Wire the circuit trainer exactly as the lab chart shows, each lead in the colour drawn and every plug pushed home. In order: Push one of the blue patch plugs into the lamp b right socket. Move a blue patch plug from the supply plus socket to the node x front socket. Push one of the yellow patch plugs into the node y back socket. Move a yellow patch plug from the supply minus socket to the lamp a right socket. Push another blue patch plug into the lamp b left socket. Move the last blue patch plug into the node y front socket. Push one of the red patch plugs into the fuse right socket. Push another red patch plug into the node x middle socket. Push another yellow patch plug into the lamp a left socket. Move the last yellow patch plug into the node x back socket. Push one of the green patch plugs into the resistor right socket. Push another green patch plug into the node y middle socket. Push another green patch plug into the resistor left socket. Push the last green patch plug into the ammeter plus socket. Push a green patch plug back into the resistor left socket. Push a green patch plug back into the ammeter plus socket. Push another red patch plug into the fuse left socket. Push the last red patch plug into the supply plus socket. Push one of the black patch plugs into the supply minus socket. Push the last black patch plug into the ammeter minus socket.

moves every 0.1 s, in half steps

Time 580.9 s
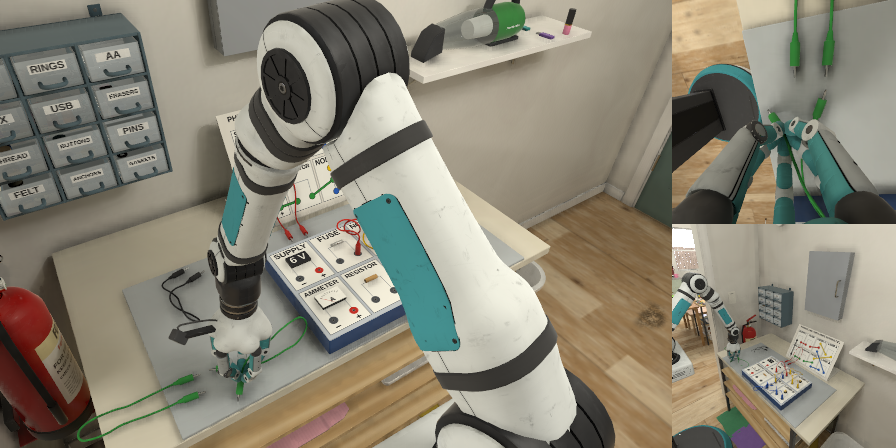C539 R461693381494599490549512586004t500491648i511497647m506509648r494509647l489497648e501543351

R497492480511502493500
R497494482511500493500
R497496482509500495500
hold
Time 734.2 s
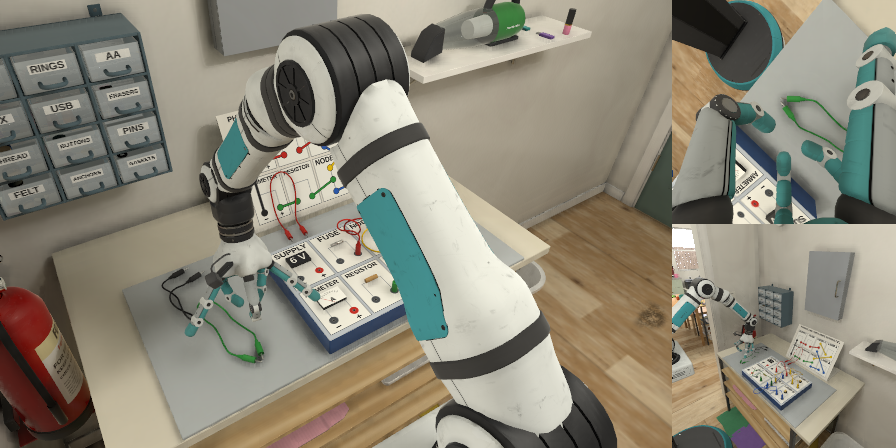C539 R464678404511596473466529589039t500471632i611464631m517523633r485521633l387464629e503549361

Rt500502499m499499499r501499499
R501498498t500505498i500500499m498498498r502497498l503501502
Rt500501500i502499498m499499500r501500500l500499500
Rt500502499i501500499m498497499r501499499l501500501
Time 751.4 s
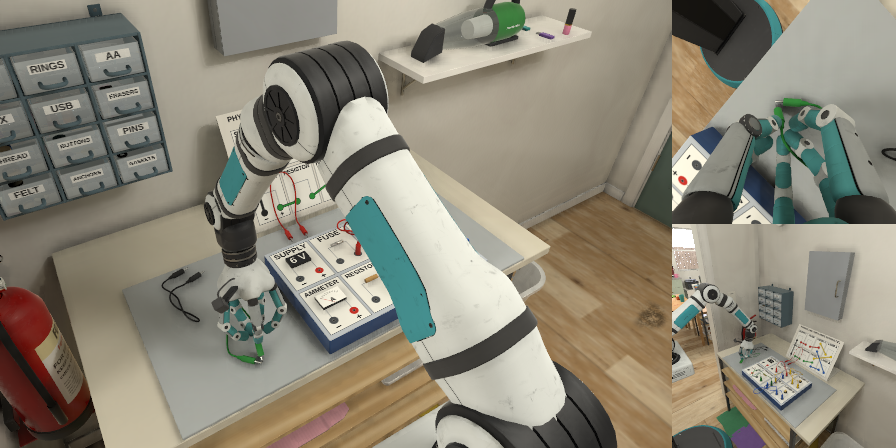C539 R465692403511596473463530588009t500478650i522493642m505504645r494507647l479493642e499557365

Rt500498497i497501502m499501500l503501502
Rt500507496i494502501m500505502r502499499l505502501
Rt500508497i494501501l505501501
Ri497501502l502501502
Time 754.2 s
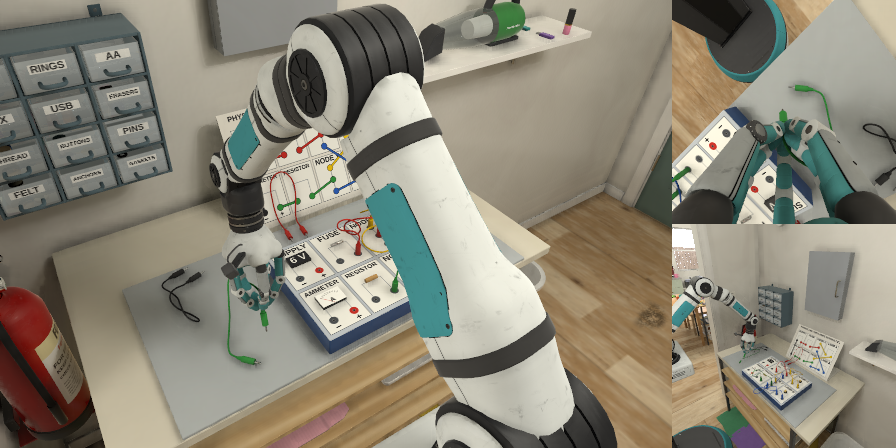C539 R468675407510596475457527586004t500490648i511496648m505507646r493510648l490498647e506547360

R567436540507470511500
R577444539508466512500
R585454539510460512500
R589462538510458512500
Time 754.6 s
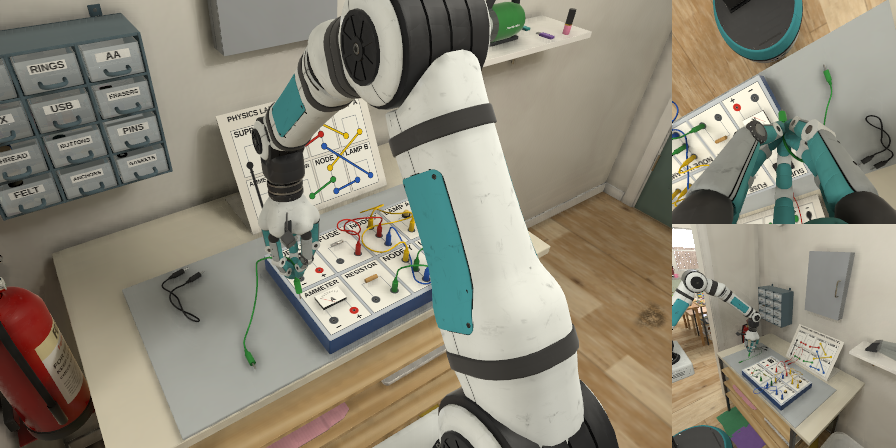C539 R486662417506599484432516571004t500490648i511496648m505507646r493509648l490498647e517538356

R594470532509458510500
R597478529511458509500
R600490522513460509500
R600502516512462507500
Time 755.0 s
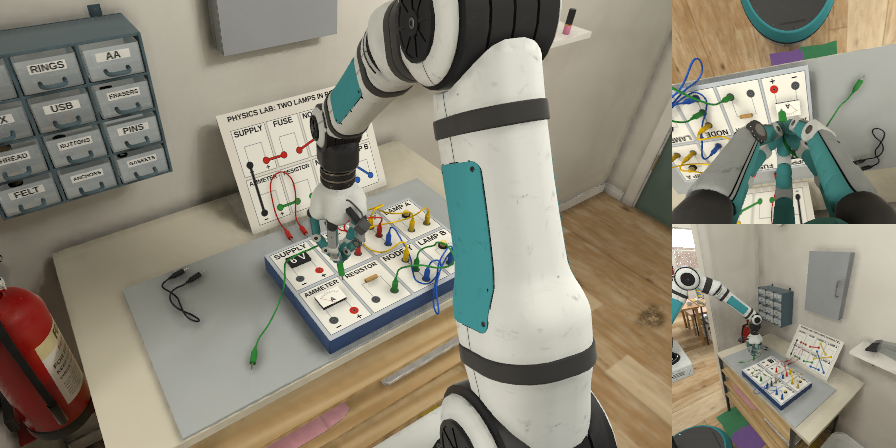C539 R504658423502600492414506551004t500490648i511496648m505507646r493509648l490498647e528533352

R596518511510466506500
R586534505509470504500
R561550502507478502500
R535556501504486501500
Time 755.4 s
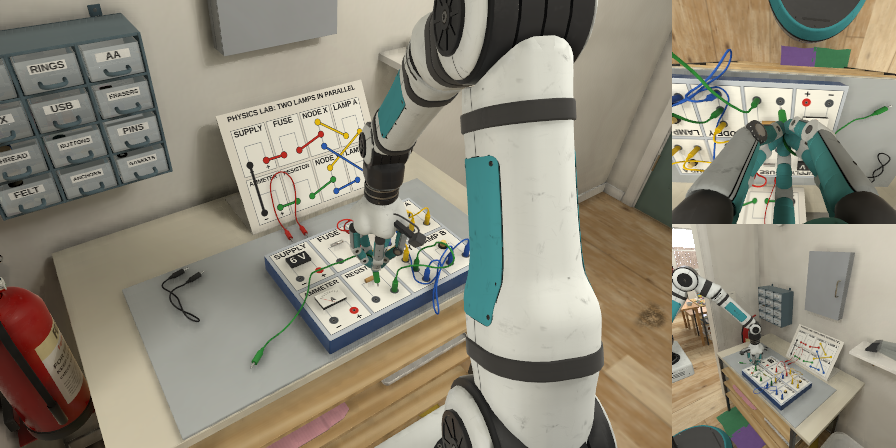C539 R522667425499600499405500531004t500490648i511496648m505507646r493509648l490498647e535532353

R516550500
R506538498
R501520498
R501506498
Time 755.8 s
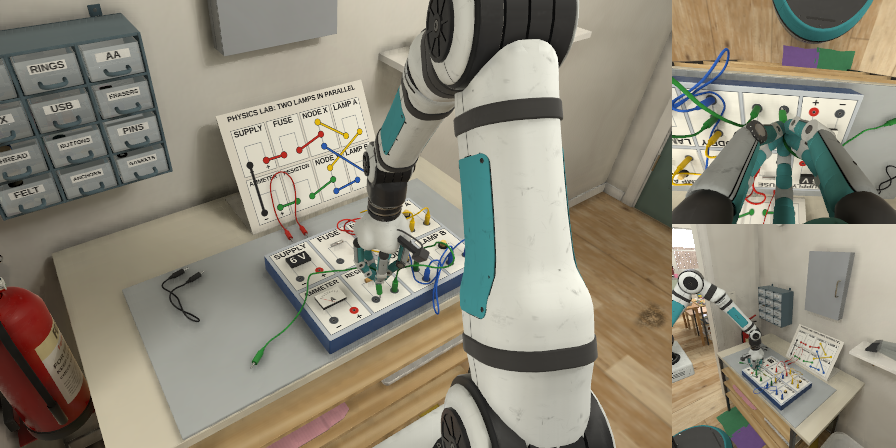C539 R523674425500600500404500529004t500490648i511496648m505507646r493509648l490498647e535536358

hold
hold
R496500501
R492504502
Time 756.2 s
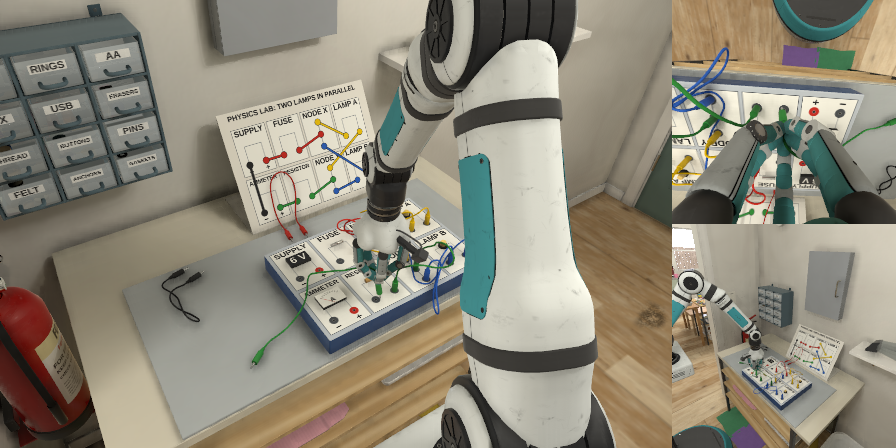C539 R523675425500600500404500529004t500490648i511496648m505507646r493509648l490498647e535536358

R491508505
R491508505
R495506504
R498502501
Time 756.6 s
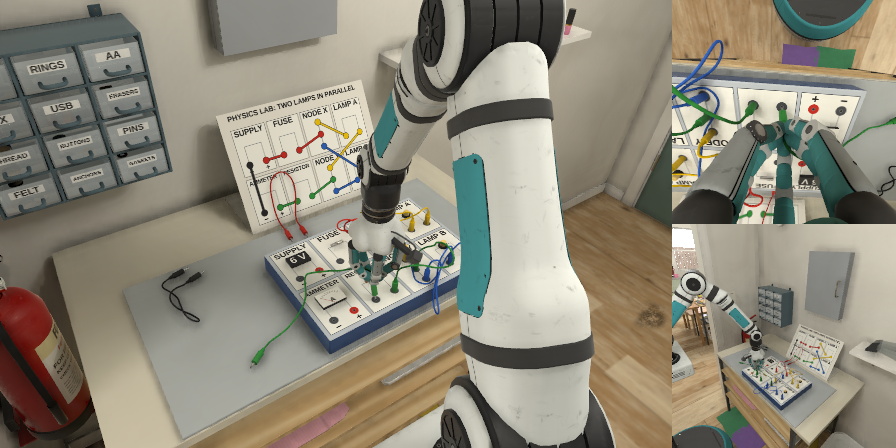C539 R521676426500600500404500529004t500490648i511496648m505507646r493509648l490498647e534537360

hold
hold
hold
R502502499
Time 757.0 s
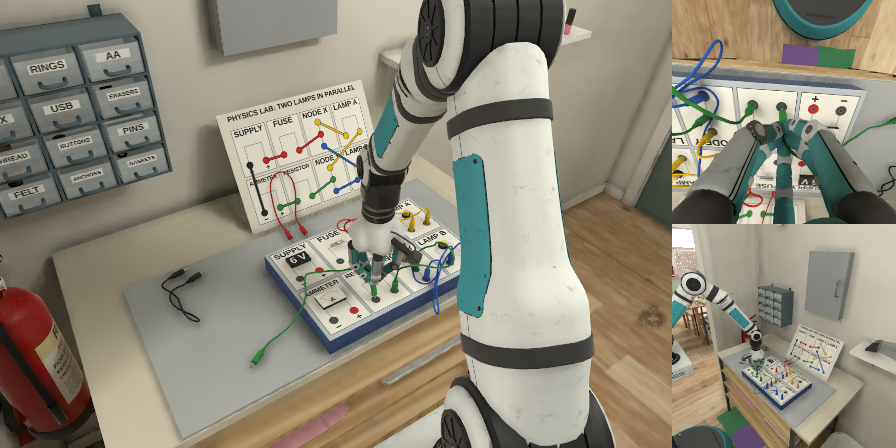C539 R521676426500600500404500529004t500490648i511496648m505507646r493509648l490498647e533537360

R504504499
hold
R501502498
R500504500
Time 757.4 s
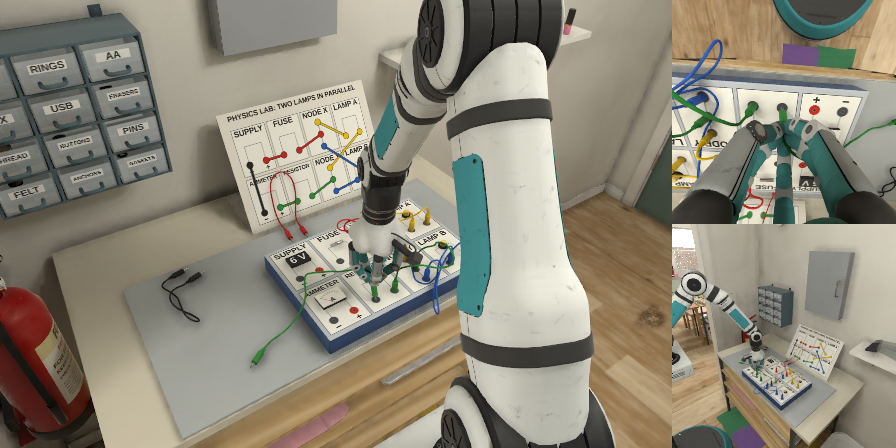C539 R521677426500600500404500529004t500490648i511496648m505507646r493509648l490498647e534538361

R500504500
R500504500
R500504500
R502504499
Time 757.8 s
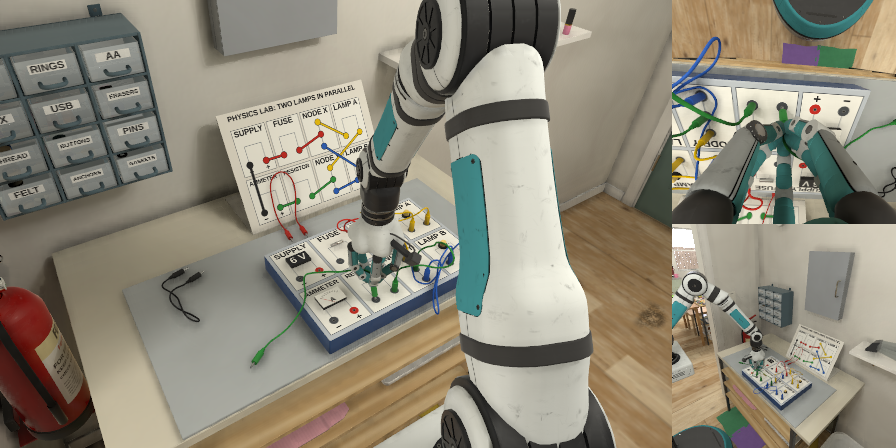C539 R521678427500600500404500529004t500490648i511496648m504507646r493509648l490498647e533538361

R501506498
R507508494
R509510489
R513510488
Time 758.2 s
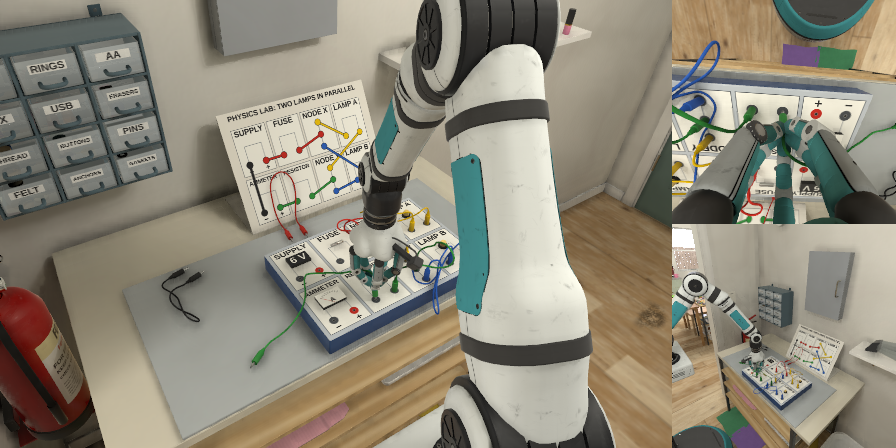C539 R522680426500600500404500529004t500490648i511497648m505507646r493509648l491496647e534539362

R511510489
R508508492
Rl504503498
Rt500506496m497493497r505495496l506504496
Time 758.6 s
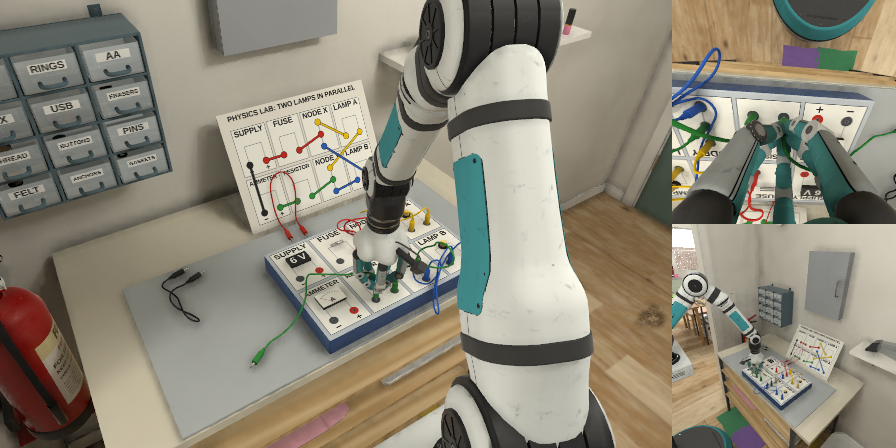C539 R523681425500600500404500529003t500491647i511497648m505508647r494508647l491496647e534539362

Rt500508495m496490496r507492495l508506494
Rt500510493m495487494r509490493l510507492
R501506498t500512492m495486493r510489492l511508491
R501512498t500514491m494484490r510487490l513509490
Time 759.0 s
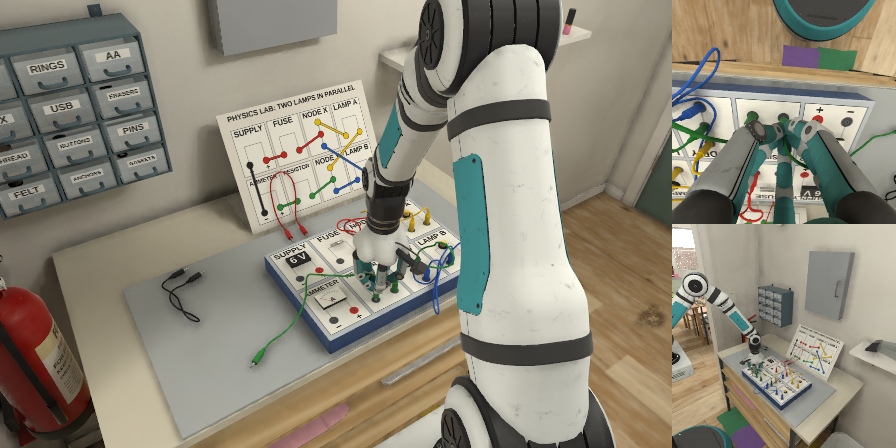C539 R523681425500600500404500529001t500492646i510497648m506507648r496507647l493497646e534539362

R501514498
R502514499
R501516498t500504499i492504495m493498496r499495498l502499500
R501516498t500505499i488506492m489499495r497493497l502497501
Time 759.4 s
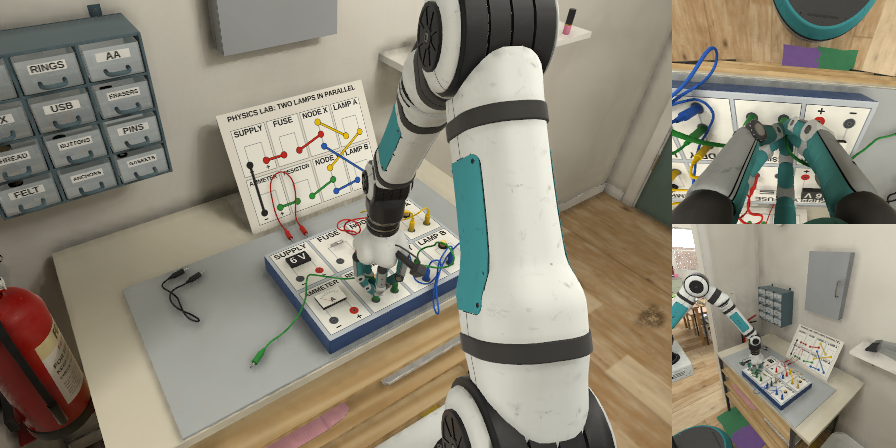C539 R523683425500600500404500529002t500492647i510496647m508506647r497508647l493499646e534540363

R499518498t500507498i485508490m485500494r496491496l503496501
R500516500t500509496i485508490m483497491r497488494l505496499
R499514498t500511494i485507490m484493490r502486492l509499497
R499516496t500512492i485506490m490489491r507486491l511502494
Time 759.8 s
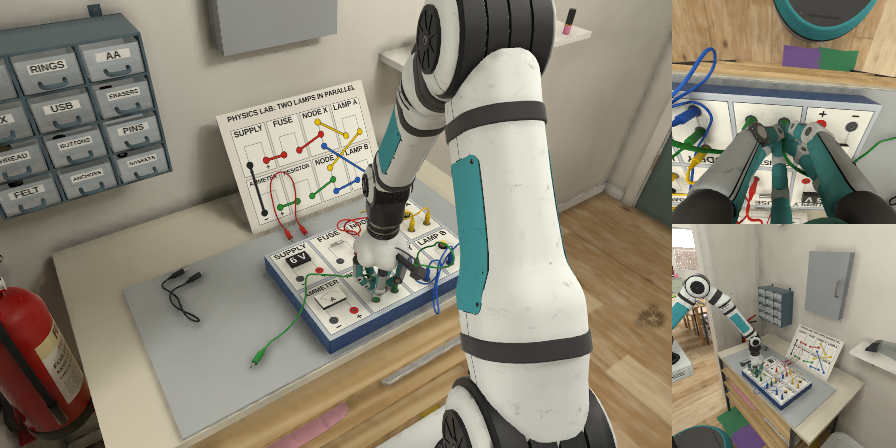C539 R524684425500600500404500529005t500493647i507500645m495512644r488503646l491494649e534541364

R499516496t500501498i498498500m509492501r508502500l503504497
R499518498t500501498i497496500r508502500
R502520499i496495500m508493501
R502520499t500502499i495494499m508489499
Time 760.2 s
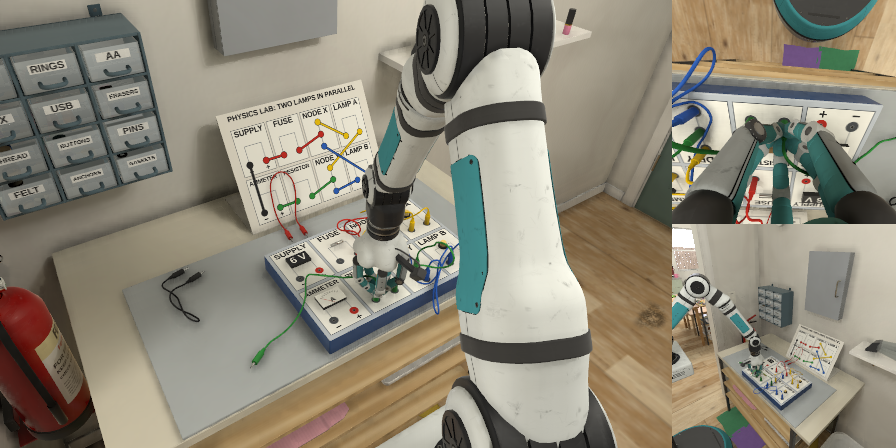C539 R524685425500600500404500529005t500491646i508498646m499511646r489506647l488494649e534541365

R500522500t500503499i493494499m507488498r511499497
R499522498i491494498m506486496r512499496
Rt500507497i490496497m505485495r510499496
R501524498t500511496i488498495m504484494r513497494
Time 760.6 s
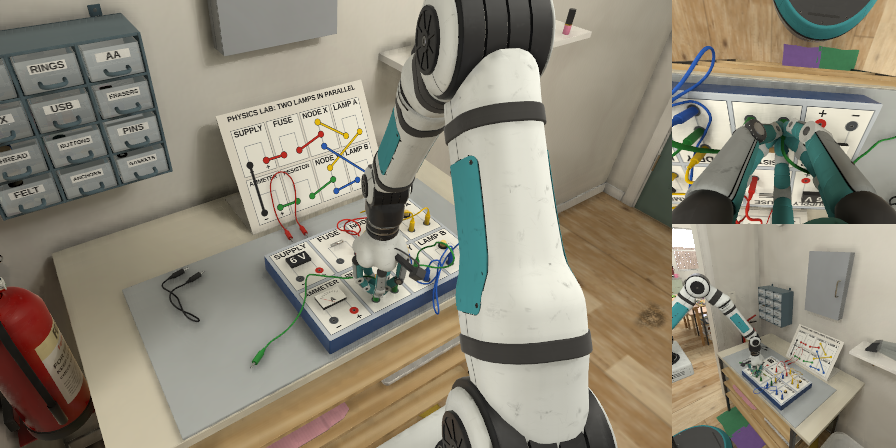C539 R523684425500600500404500529004t500490647i508496647m502509646r491506647l488494649e534541365

Rt500514494i487500494m503483493r517496492
Rt500505497i498503498m501496498r505498498
Rt500507495i496504497m502493497r507495497
Rt500509493i495504495m502489495r509492495
Rt500497497i508499501m508504501r500503499l492498500
Rt500490499i508498501r496507501
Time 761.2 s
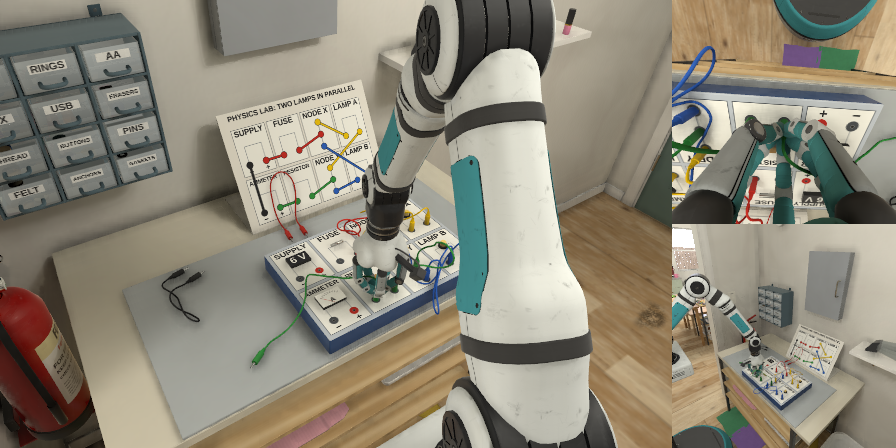C539 R523685425500600500404500529003t500491646i509497646m503509646r494508647l488495648e534541365

Rt500489499i508498500m507505501r496507501l492498500
Rt500488499i508498500m505507500r496507500l492498500
Rt500487501i508497500m503508500r495507500l494498499
Rt500494502i509496501m504507500r495506500l497499498
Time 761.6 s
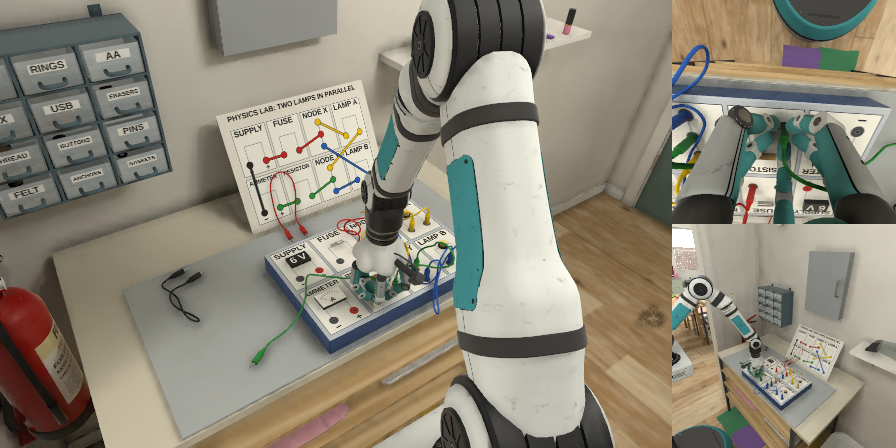C539 R523688425500600500404500529022t500478644i516495645m511515646r490514647l479493648e533542366

Rt500498502i507497502r496505500
Rt500502501m502501500
Rt500502500i501500501m501500500
hold
hold
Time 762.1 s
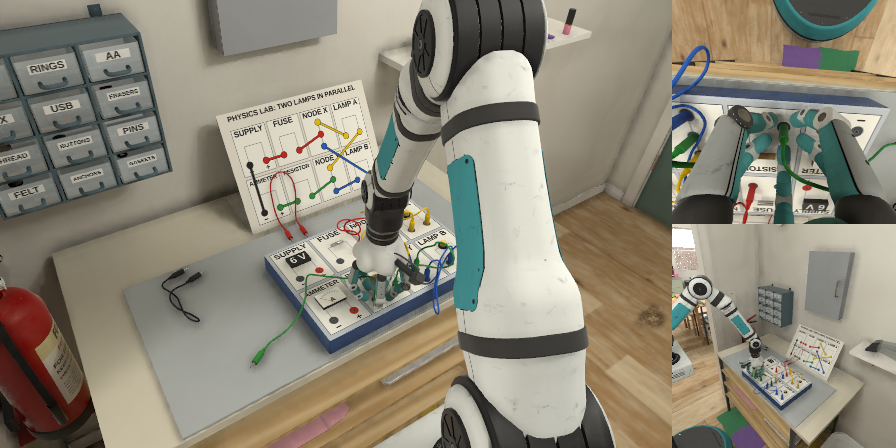C539 R523688425500600500404500529033t500475646i524492647m514520647r485520647l477492646e533542366

hold
hold
R499500498
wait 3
R501470498
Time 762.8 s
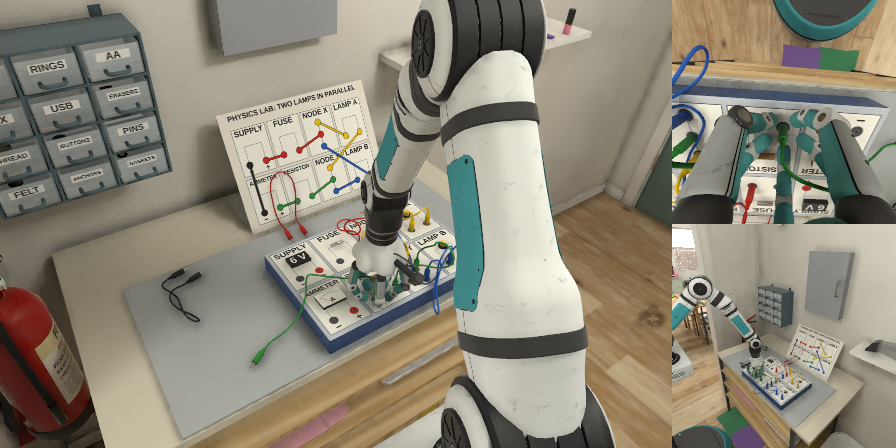C539 R523688425500600500404500529033t500475646i524492647m514520647r485520647l477492646e533542366

R501440498
R501432498
R501440498
R500444500
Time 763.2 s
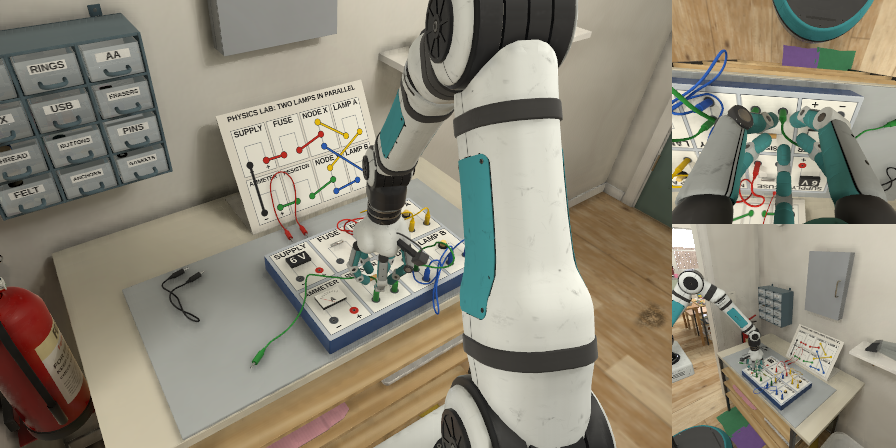C539 R523674424500600500404500529033t500475646i524492647m514520647r485520647l477492646e535536358

R500442500
R502434499
R502424499
R502420499
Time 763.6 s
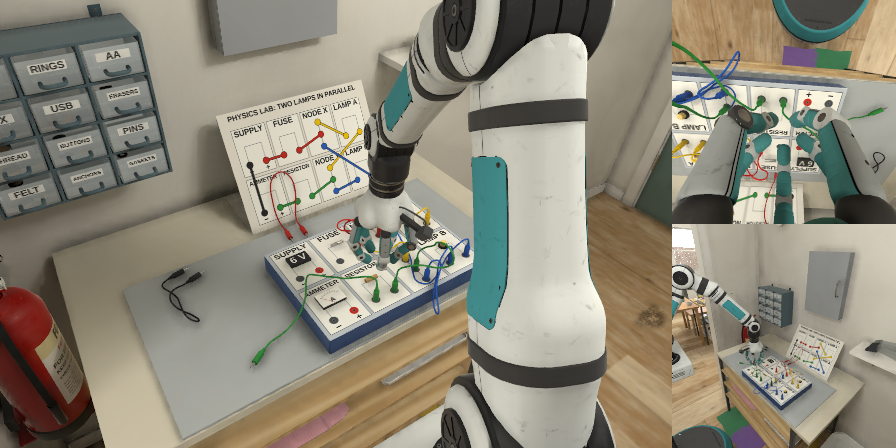C539 R523659425500600500404500529033t500475646i524492647m514520647r485520647l477492646e536530350

R500420500
R500420500
R501424498
R501452498
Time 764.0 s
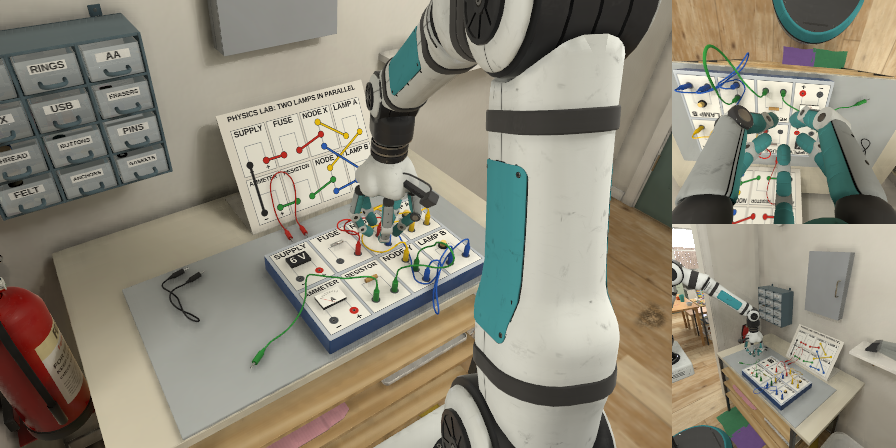C539 R523643424500600500404500529033t500475646i524492647m514520647r485520647l477492646e538526341

hold
hold
R502500499
R499498496t500501497i530490506m500500492r500500492l469490507
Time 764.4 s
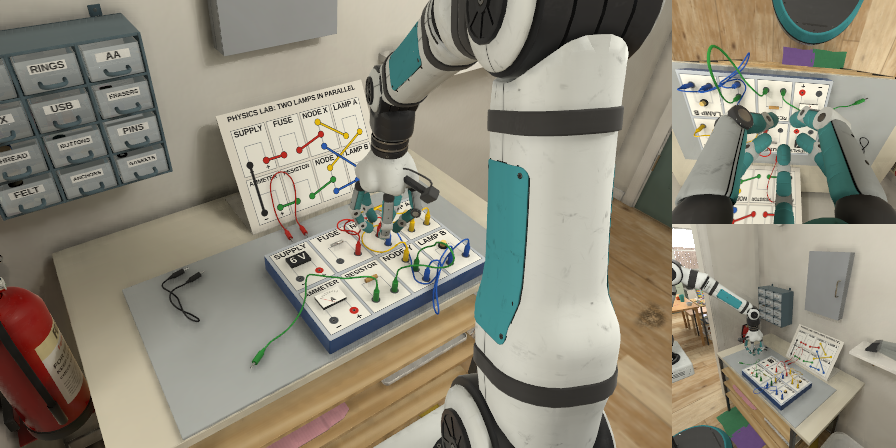C539 R523642425500600500404500529033t500475646i524492647m514520646r485520646l476492646e538525340

R485498490t500500489i589471482m502503489r498503489l410471483
R468500482t500498487
R461500478m502502492r499502492
R459498478i522493485
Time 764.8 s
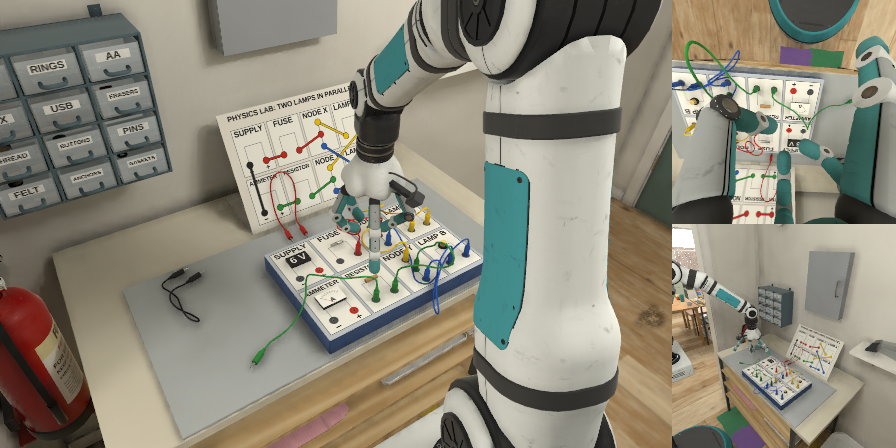C539 R516643421500600500404500529036t500474633i609465632m515521634r485521634l390464632e536525338

R461498478l495498495
R463498479t500500498l498499498
R478498487t500500499
Rl497499497
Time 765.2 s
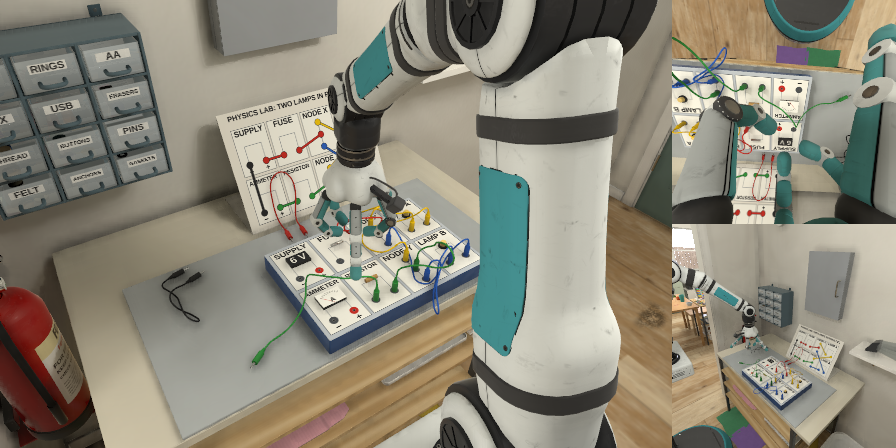C539 R510643418500600500404500529036t500474632i613463629m515521632r485521632l388463630e534524336

R502498499500500500500l499500498
hold
Rl498500498
Ri501499498l494498494
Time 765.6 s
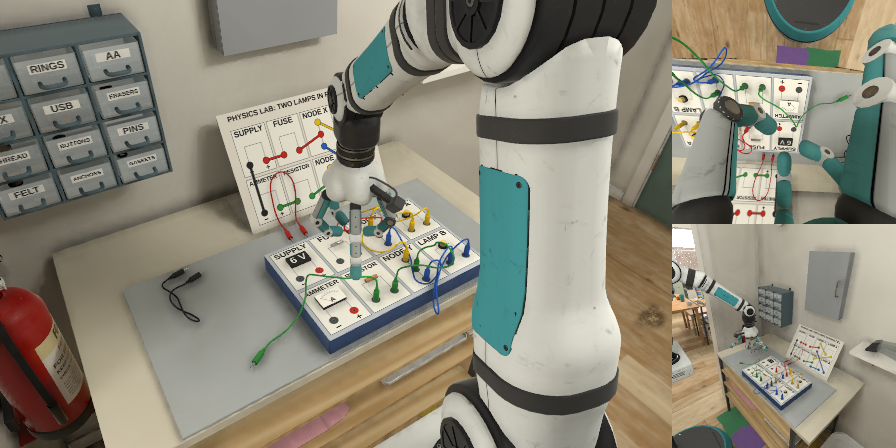C539 R510642418500600500404500529036t500474632i613463629m515521632r485521632l390465632e534524336

Ri492502506l499500499
Ri484505512l513504510
Ri484505512l513504511
Ri483506511l516505511
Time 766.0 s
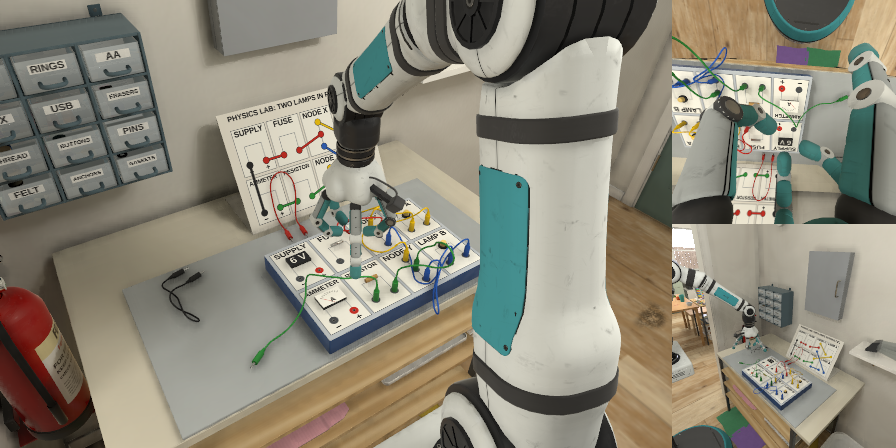C539 R510642418500600500404500529036t500474632i599468640m515521632r485521632l401468640e534524336

Ri483506509l517505510
Ri482506508l518506509
Ri482506507l518506508
Ri481506506l518506507
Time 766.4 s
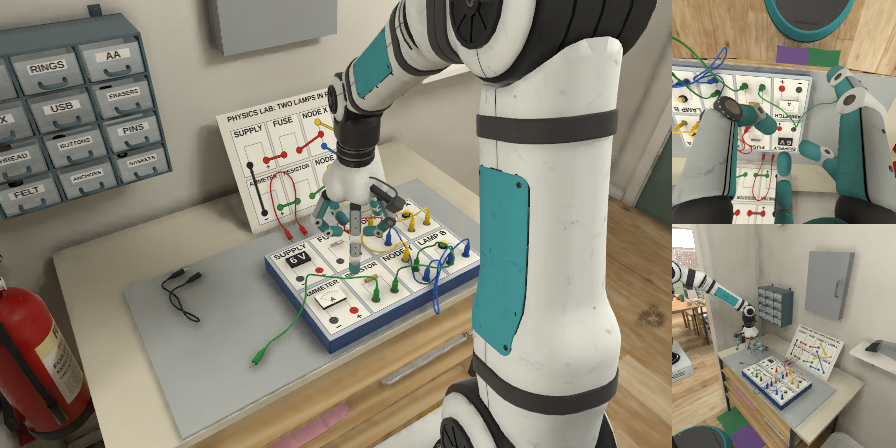C539 R510642418500600500404500529036t500474632i579474649m515521632r485521632l424475652e534524336

Ri481506504l508502503
Ri481506503l501500500
Ri481506502l498499499
Ri481506500l499500500
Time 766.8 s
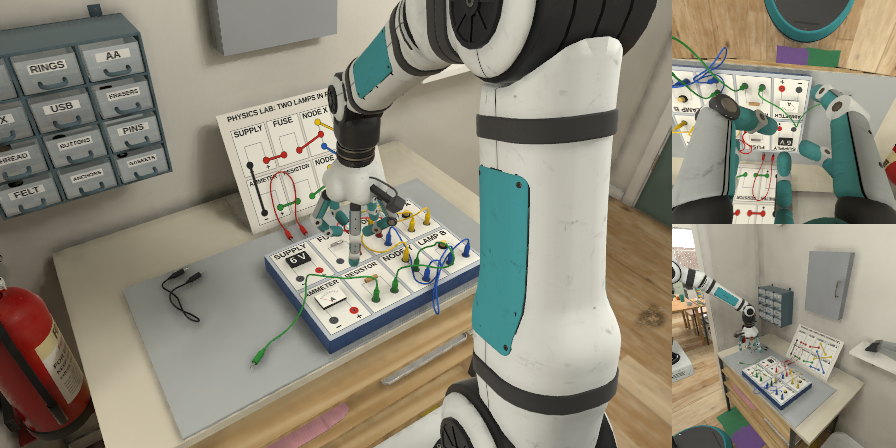C539 R510642418500600500404500529035t500475633i556482653m515521632r485521632l432478655e534524336

R497498497500502500500t500499500i484505499l496499499
R475498486498510501500i489504498l495499499
R449500473497522503500i491503498l498499499
R425500461495538504500i493502497l501500500
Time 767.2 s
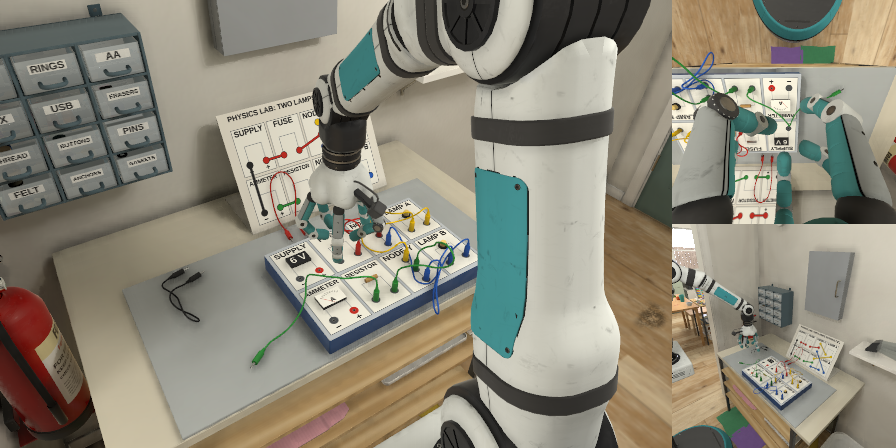C539 R502643414499600498408500540036t500474633i541487651m515521632r485521632l429477654e533524336

R412498454492550502500i493502497l504501501
R406498453488562501500i494502497l506502501
R404502454488568501500i495502497l506502501
R411516456486570502500
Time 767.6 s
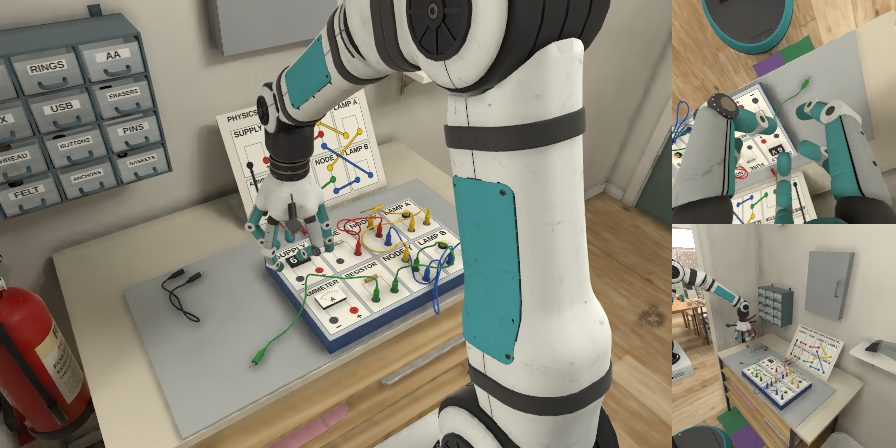C539 R484643406497600492431504573036t500474633i535489648m515521632r485521632l435479655e527525336

R420532460485572500500l505502500
R435554468485572498500l505502500
R452574476485570498500l505502500
R475590486482570497500l506502500
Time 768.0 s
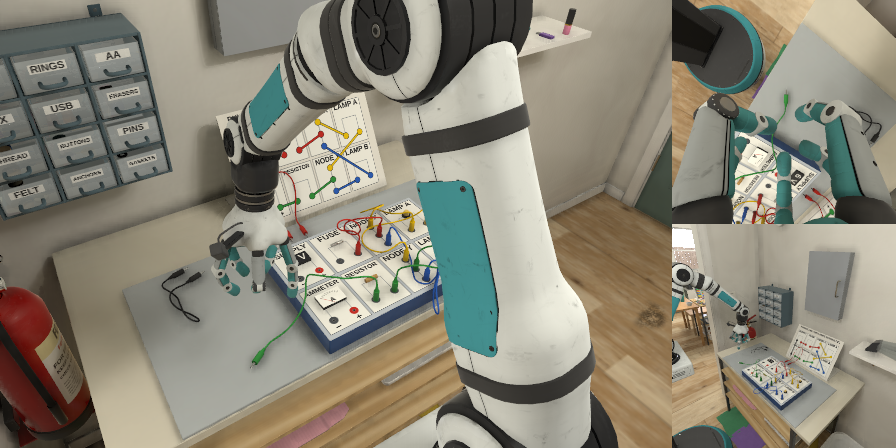C539 R469654398493599484477514596036t500474633i533489646m515521632r485521632l441481655e519530342

R492602494482570495500l506502499
R500610500483568492500l505502499
R502612501485562492500l505502499
R504604501488550493500l506502499
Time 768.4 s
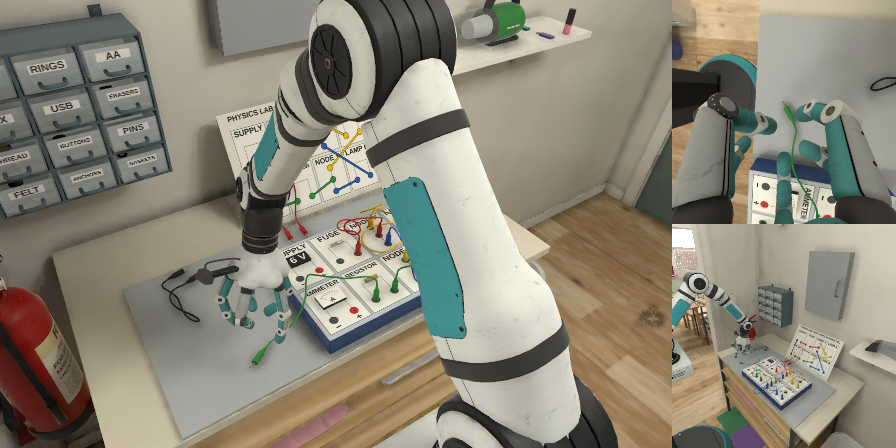C539 R467680398489596475531527591036t500474633i533489646m515521632r485521632l448483654e511541356

R506590500491536496500l507502499
R506572498496520499500l506502498
R504556499500506500500l506502498
R502530499l505501498
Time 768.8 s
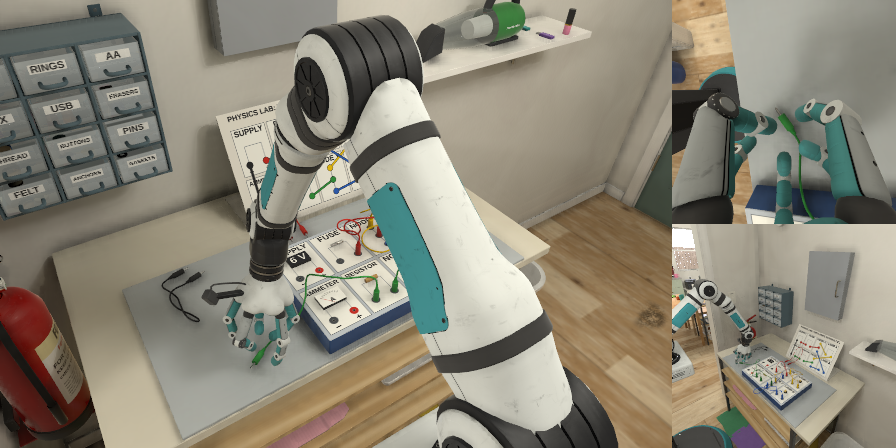C539 R467695398487596473543529586036t500474633i533489646m515521632r485521632l456486652e507551364

R502510499l506502498
Rl506502497
Rl505502497
Rl505502497
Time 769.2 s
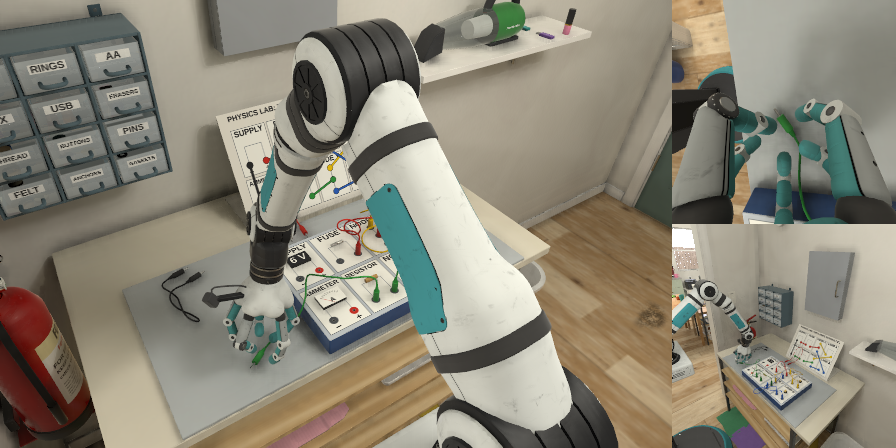C539 R467695398487596474542529586036t500474633i533489646m515521632r485521632l463488649e507551365

Rl504501497
Rl503501498
R502496499
hold
hold
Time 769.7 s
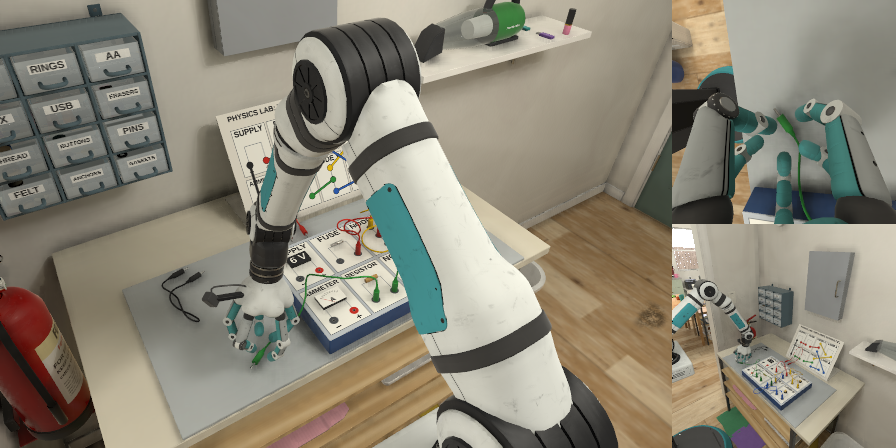C539 R467695398487596474542529586036t500474633i533489646m515521632r485521632l467489647e507551365

hold
R502504501500498500500
R501508504500496500500
R501506502
hold
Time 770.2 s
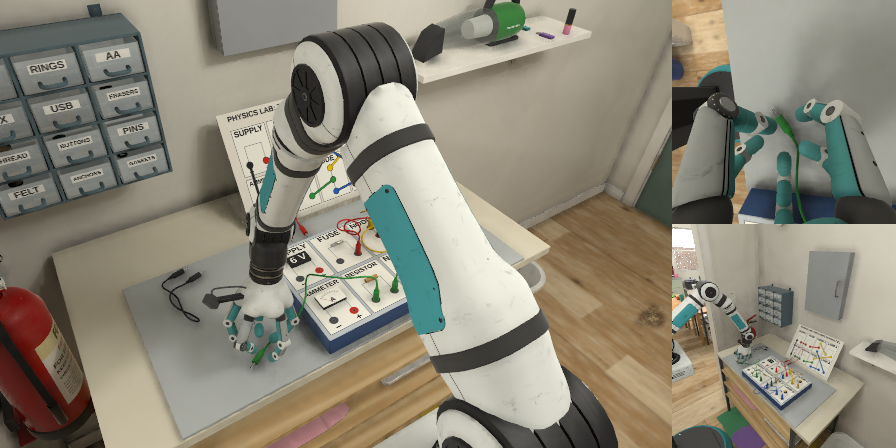C539 R467696398488596473541529587036t500474633i533489646m515521632r485521632l467489647e506553366

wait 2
Ri498500500l502500500
hold
Ri496501499l504501499
Ri496501499l504501499
Ri496502499l504501499
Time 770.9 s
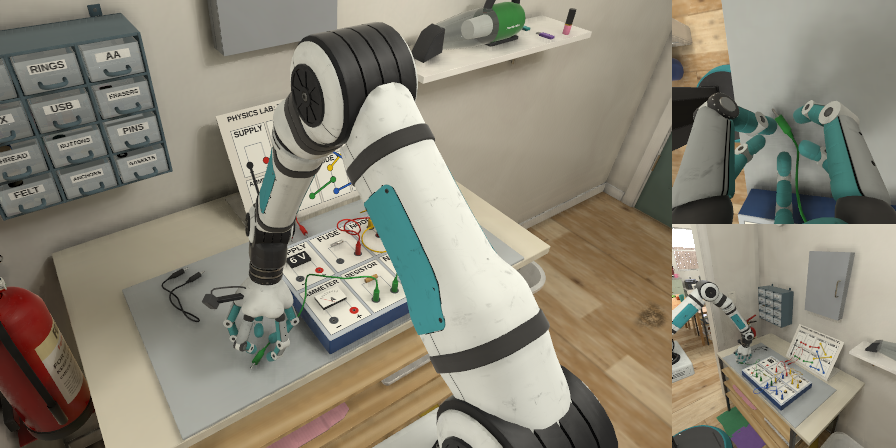C539 R467696398488596474541529587036t500474633i530490646m515521632r485521632l470490646e506552366

Ri496502499l504501499
Ri496501499l504502499
Ri496501499l504502499
Ri496501498l504502499
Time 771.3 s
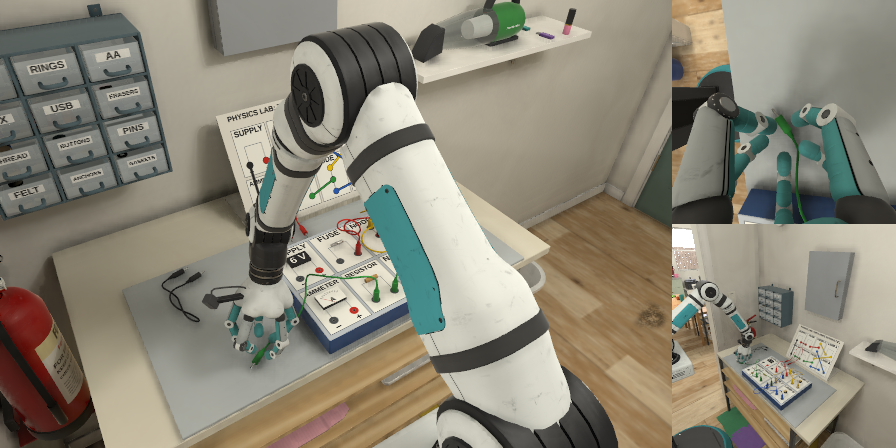C539 R467696398488596474541529587036t500474633i526492645m515521632r485521632l474492645e506552366

Ri496501498l504501498
Ri496501498l504501498
Ri496501498l504501498
R502500499
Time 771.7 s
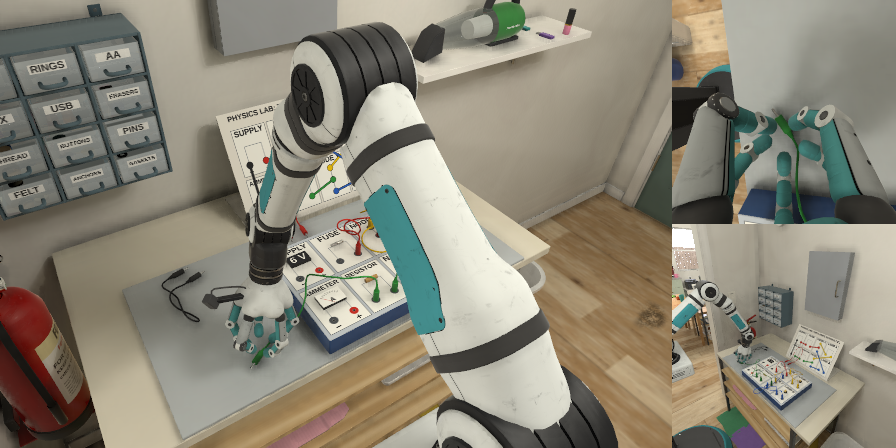C539 R467696398488596474541529587036t500474633i521493643m515521632r485521632l478493643e506552366

R502508499i497501499l503501499
R502516499l503501499
R502520499i498501499l503501499
R502520499i498501499l503501498
